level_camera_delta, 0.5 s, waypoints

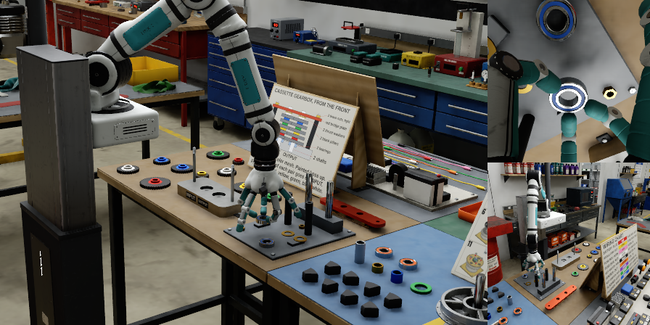R 66 769 1888, 0 100 0, -54 0 84, 36, tips 0 -26 133, 98 -31 140, 15 21 132, -15 21 132, -98 -32 140. Base. Camera 817, 0 31 95, 100 -2 0

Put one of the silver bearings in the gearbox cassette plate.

R476411541500502500485t500505497i493502504m497497498r503496497l507503504 B500500500
